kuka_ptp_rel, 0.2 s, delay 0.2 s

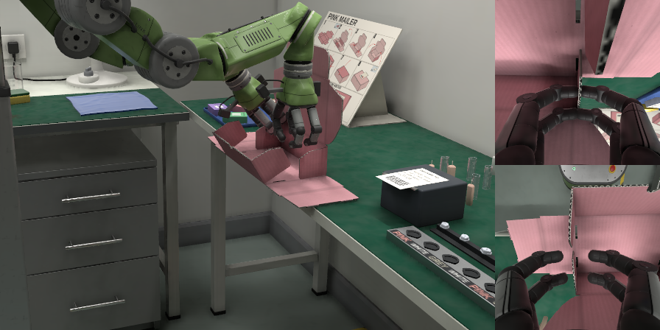R joints -12 -1 41 65 48 -131 -32, 505 -108 836, 0 1 -100, -2 100 1, 33, tips 19 -26 131, 18 22 131, -18 22 131, -18 -23 131. L joints -15 -28 56 62 5 -62 -53, 561 112 810, 62 1 -78, -2 100 0, 0, tips 19 9 129, 18 -5 129, -18 -5 129, -18 5 129. Torso joints 737. Base. Camera -136 -1403 1281, 36 87 -32, 93 -38 2

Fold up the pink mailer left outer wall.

R: PTP_REL {A1 0.08, A2 0.75, A3 -2.57, A4 -0.87, A5 -2.47, A6 4.22, A7 -2.56}
R: GRIP(27.2)
R: SET_thumb({thumb_x 0.0, thumb_y -1.0, thumb_z 1.0})
R: SET_index({index_x 0.0, index_y -0.1, index_z 0.8})
R: SET_middle({middle_x 0.0, middle_y -0.7, middle_z 0.8})
R: SET_ring({ring_x 0.0, ring_y 0.8, ring_z 0.7})
